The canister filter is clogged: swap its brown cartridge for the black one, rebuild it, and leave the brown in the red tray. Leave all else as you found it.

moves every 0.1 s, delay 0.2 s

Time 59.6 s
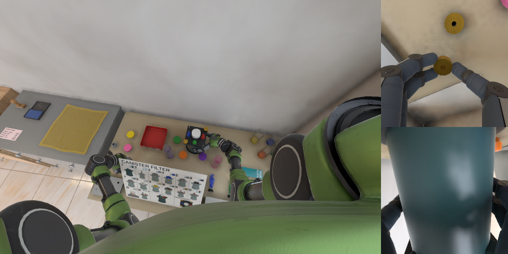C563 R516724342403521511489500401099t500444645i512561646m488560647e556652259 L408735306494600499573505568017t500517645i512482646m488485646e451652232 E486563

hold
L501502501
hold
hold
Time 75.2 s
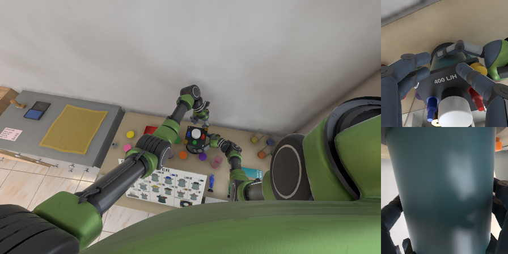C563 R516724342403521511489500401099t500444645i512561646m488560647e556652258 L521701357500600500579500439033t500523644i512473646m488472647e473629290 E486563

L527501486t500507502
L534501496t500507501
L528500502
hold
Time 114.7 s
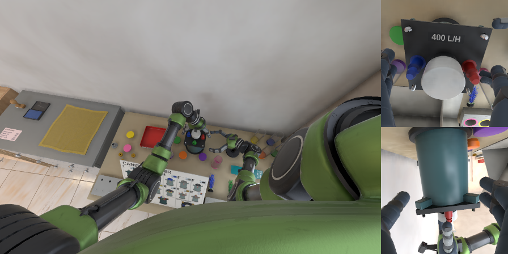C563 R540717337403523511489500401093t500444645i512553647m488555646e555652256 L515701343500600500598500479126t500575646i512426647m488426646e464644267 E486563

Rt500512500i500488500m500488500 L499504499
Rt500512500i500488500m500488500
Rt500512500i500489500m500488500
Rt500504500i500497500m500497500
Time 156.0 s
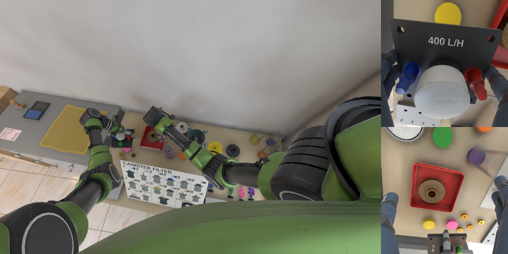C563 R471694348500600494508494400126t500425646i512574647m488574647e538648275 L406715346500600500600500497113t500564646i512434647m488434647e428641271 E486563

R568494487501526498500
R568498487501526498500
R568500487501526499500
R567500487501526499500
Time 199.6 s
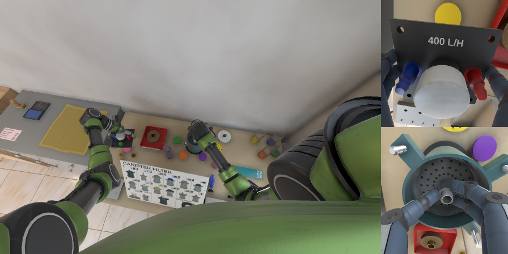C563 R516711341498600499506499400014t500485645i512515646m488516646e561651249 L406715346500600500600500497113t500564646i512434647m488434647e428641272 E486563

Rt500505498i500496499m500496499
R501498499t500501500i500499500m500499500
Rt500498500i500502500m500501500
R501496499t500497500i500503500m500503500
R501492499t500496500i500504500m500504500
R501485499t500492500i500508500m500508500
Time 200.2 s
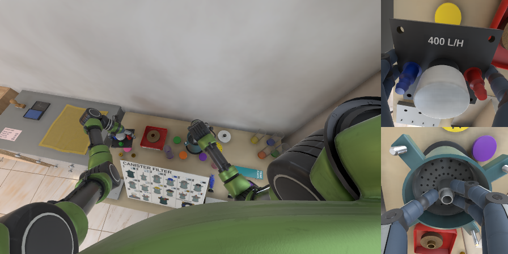C563 R516711341498600499506499400017t500483645i512516647m488517647e561651249 L406715346500600500600500497113t500564646i512434647m488434647e428641272 E486563

R501472499t500491500i500509500m500508500
R503462500
R510459502499501500500
R520464505499504500500
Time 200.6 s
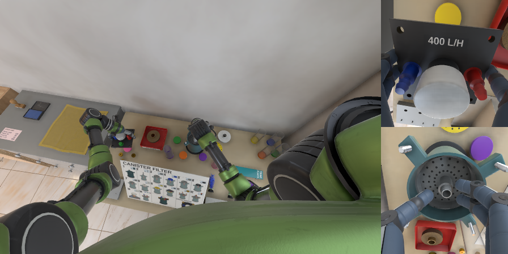C563 R516704341498600499505499400035t500474645i512525647m488526647e561651249 L406715346500600500600500497113t500564646i512434647m488434647e428641272 E486563

R535477509500507500500
R548492513500510499500
R557510515500511499500
R560523516501512499500
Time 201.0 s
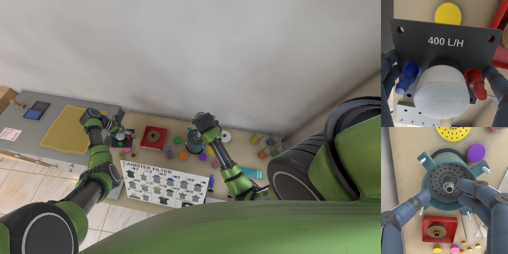C563 R523695343498600498501499400037t500472645i512527647m488527647e561651249 L406715346500600500600500497113t500564646i512434647m488434647e428641272 E486563

R558536515501512499500
R555542514501511499500
R554546514501511499500
R554546514501511499500
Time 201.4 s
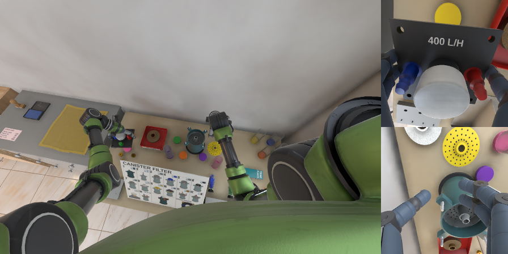C563 R543705349498600499487499401037t500472645i512527647m488527647e559651247 L406715346500600500600500497113t500564646i512434647m488434647e428641272 E486563

R551543513501511499500
R546538512501510499500
R535529508
R523520505501504499500
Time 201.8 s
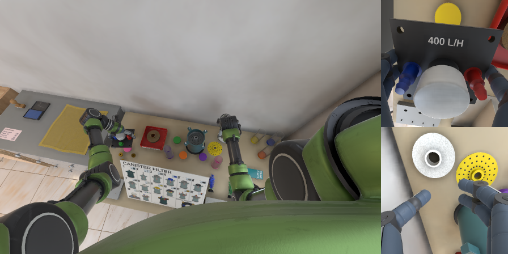C563 R557717352499600499476499403037t500472645i512527647m488527647e557651249 L406715346500600500600500497113t500564646i512434647m488434647e428641272 E486563

R512510502
hold
hold
R501500499
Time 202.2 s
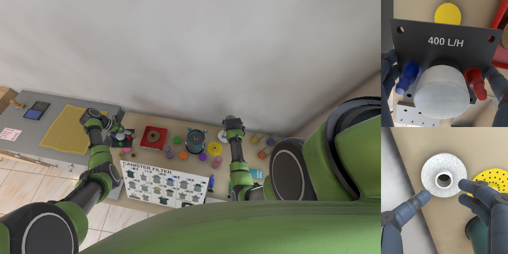C563 R564724354499600500472500404037t500472645i512527647m488527647e556652252 L406715346500600500600500497113t500564646i512434647m488434647e428641272 E486563

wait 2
R500506500
R500512500500501500500
R500521501
R501526500
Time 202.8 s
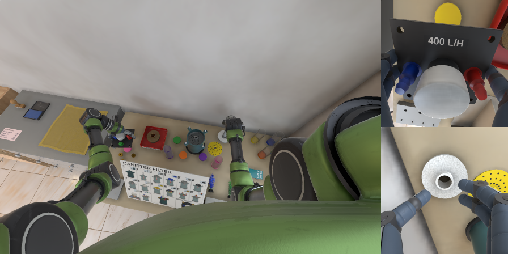C563 R565724354500600500472500404037t500472645i512527647m488527647e556652252 L406715346500600500600500497113t500564646i512434647m488434647e428641272 E486563

R501525500500500500500
R501519499
R501511499
hold
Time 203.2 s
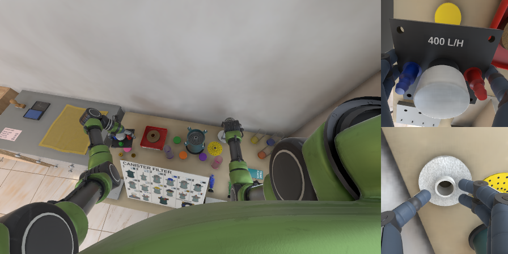C563 R565732355500600500471500404037t500472645i512527647m488527647e556652255 L406715346500600500600500497113t500564646i512434647m488434647e428641272 E486563

hold
hold
hold
Rt500507500i500492500m500491500
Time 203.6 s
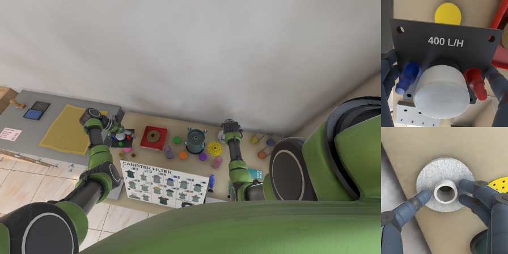C563 R565734355500600500471500404037t500472645i512527647m488527647e556652255 L406715346500600500600500497113t500564646i512434647m488434647e428641272 E486563

Rt500511500i500488500m500488500
Rt500511500i500488500m500488500
Rt500501500i500500499m500499499
Rt500503498i500498498m500497498
Rt500508496i500495497m500494497
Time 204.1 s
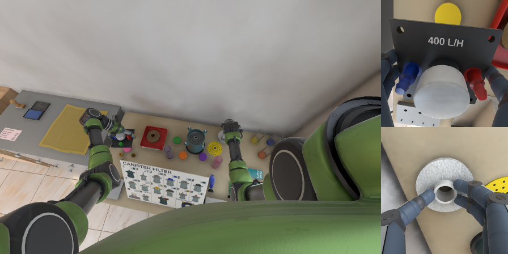C563 R565734355500600500471500404024t500479646i512520647m488519648e556652255 L406715346500600500600500497113t500564646i512434647m488434647e428641272 E486563

Rt500510496i500493498m500492497
Rt500509497
R500496499t500509497i500492498m500491497
R500490499
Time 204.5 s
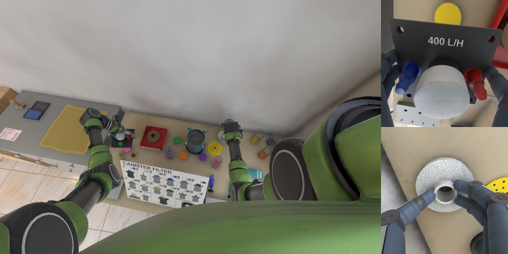C563 R565734355500600500471500404023t500480644i512520646m488520647e556652255 L406715346500600500600500497113t500564646i512434647m488434647e428641272 E486563

R500478499
R500464499
R499449499
R497438499
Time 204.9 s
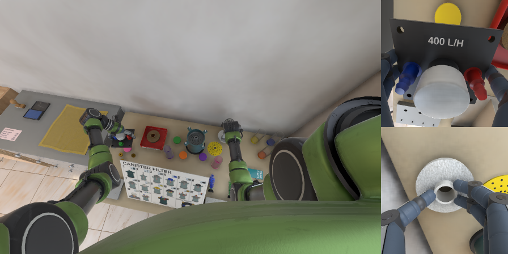C563 R565732355500600500471500404023t500480644i512520646m488519646e556652255 L406715346500600500600500497113t500564646i512434647m488434647e428641272 E486563

R491432497500498500500
R481431494500497500500
R469436491499494500500
R457443488499493500500
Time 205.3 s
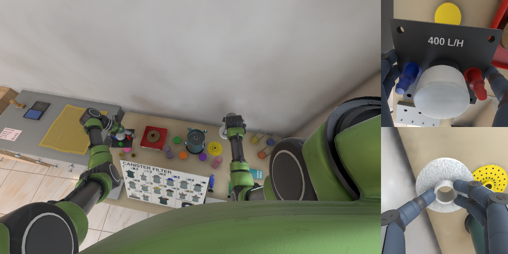C563 R563712354500600500472500404023t500480644i512520646m488519646e556652251 L406715346500600500600500497113t500564646i512434647m488434647e428641272 E486563

R447454485499491500500
R438466482500490500500
R433478481500489500500
R430489480500489501500
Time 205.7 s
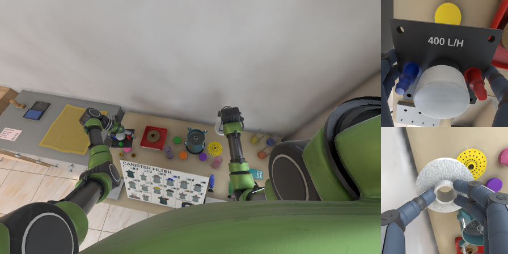C563 R552696352500600500478500402023t500480644i512520646m488519646e557652249 L406715346500600500600500497113t500564646i512434647m488434647e428641272 E486563

R430495481499488501500
R429498481499488501500
R432500481500488501500
R436500482500489501500
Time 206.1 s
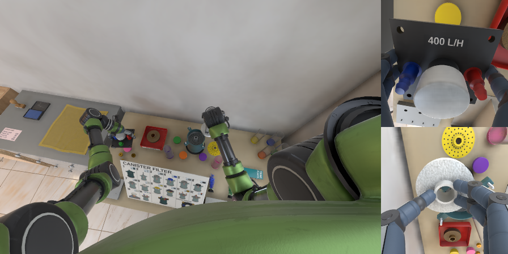C563 R530690347501600500490500401023t500480644i512520646m488519646e560652250 L406715346500600500600500497113t500564646i512434647m488434647e428641272 E486563

R447502485500491501500
R460504489500494501500
R475505493500496501500
hold
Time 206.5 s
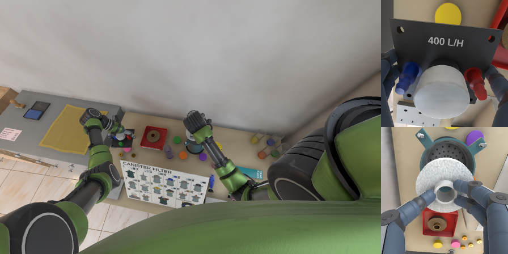C563 R510691342501600500502500400023t500480644i512520646m488519646e559652255 L406715346500600500600500497113t500564646i512434647m488434647e428641272 E486563

R496501497
hold
hold
hold
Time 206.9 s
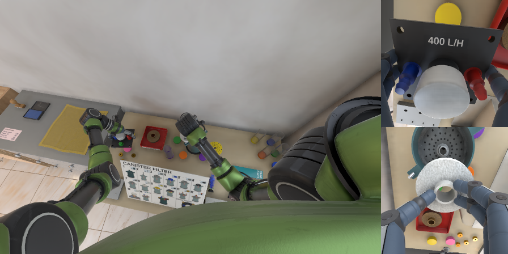C563 R503692340500600500506500400023t500480644i512520646m488519646e558652256 L406715346500600500600500497113t500564646i512434647m488434647e428641272 E486563

R505500500
R511500500
R522500501499500500500
R530502502
R532510502
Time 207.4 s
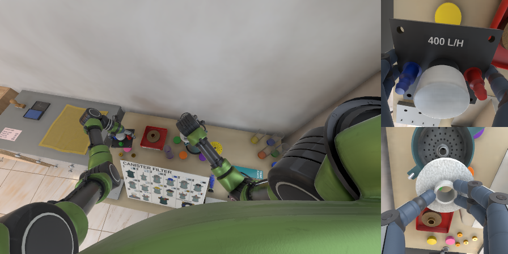C563 R505692340500600500506500400023t500480644i512520646m488519646e559652255 L406715346500600500600500497113t500564646i512434647m488434647e428641272 E486563

R528518502
R519524501
R511526500
R505522500
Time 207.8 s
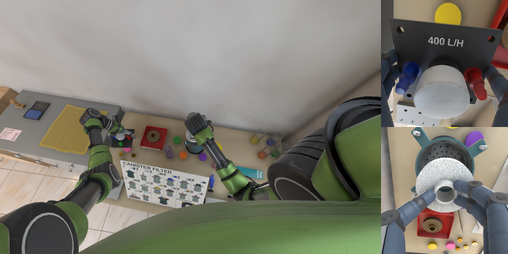C563 R514695341500600499506499400023t500480644i512520646m488519646e561652251 L406715346500600500600500497113t500564646i512434647m488434647e428641272 E486563

R502516499
R501509499500500500500
hold
hold
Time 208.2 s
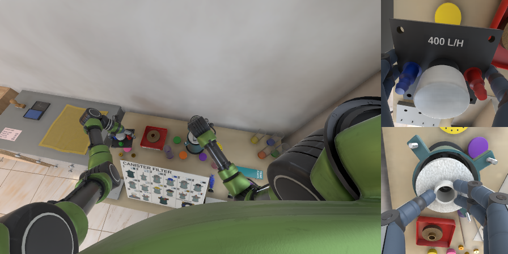C563 R515702341500600499506499400023t500480644i512520646m488519646e561651250 L406715346500600500600500497113t500564646i512434647m488434647e428641272 E486563

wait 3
R500500499
R500501499
hold
R501503499
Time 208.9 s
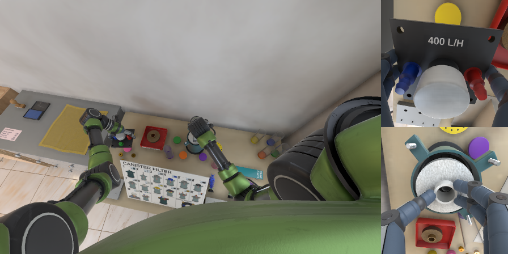C563 R515703341500600499506499400023t500480644i512520646m488519646e561651250 L406715346500600500600500497113t500564646i512434647m488434647e428641272 E486563

R501504499
R501506499
R501506499
R501506499
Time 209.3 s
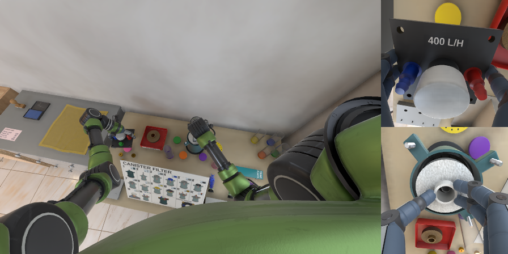C563 R515704341500600499506499400023t500480644i512520646m488519646e561651250 L406715346500600500600500497113t500564646i512434647m488434647e428641272 E486563

R501506499
R501506499
R501507499
R501507499
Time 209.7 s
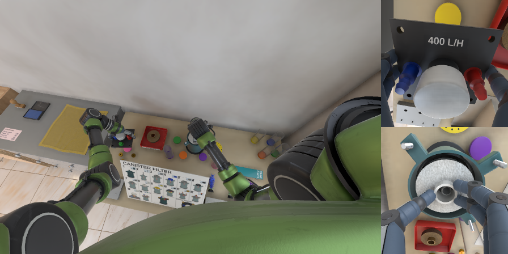C563 R515706341500600499506499400023t500480644i512520646m488519646e561651250 L406715346500600500600500497113t500564646i512434647m488434647e428641272 E486563

R501507499
R501506499
R500506499
R500506499
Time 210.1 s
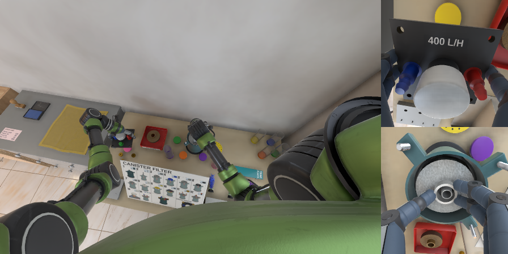C563 R515709341500600498506498400023t500480644i512520646m488519646e561651250 L406715346500600500600500497113t500564646i512434647m488434647e428641272 E486563

R500506499
R501505499
hold
hold
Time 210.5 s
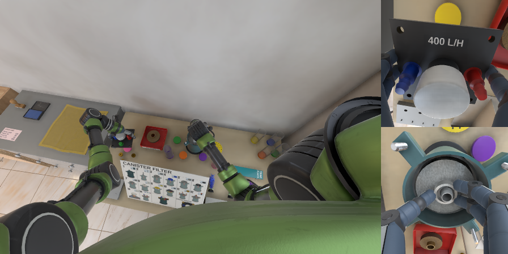C563 R515711341500600498506498400023t500480644i512520646m488519646e561651250 L406715346500600500600500497113t500564646i512434647m488434647e428641272 E486563

R501500499
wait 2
Rt500504499i500496499m500496499
Rt500501500i500499500m500499500
R501498499t500499500i500502500m500502500
R501496499t500497500i500503500m500503500
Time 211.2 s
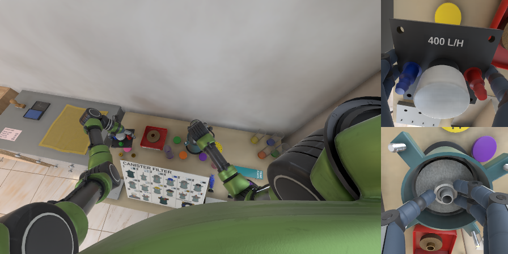C563 R515712341500600499506499400023t500479644i512520646m488519646e561651250 L406715346500600500600500497113t500564646i512434647m488434647e428641272 E486563

R501491499t500496500i500504500m500504500
R501484499t500495500i500505500m500506500
R502474499
R505466498499501500500i500503500
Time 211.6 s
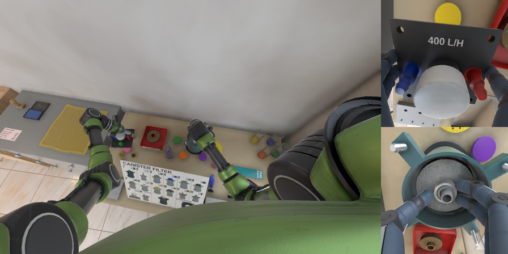C563 R515711341500600499506499400029t500476645i512523647m488522647e561651250 L406715346500600500600500497113t500564646i512434647m488434647e428641272 E486563

R514468497500503500500t500498501
R526475494500506500500
R542486491500510500500
R554494489501512500500
